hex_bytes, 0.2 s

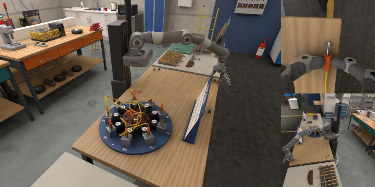R 729 799 1399, 3 100 -2, 90 -4 -44, 10, tips 0 -19 157, 30 111 167, 0 15 160, -30 114 166. Base. Camera 1644, 0 56 83, 100 0 0

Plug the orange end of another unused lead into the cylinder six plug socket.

7F67FB70B800800800FFF8008008008008008008008008008007CD827800800800
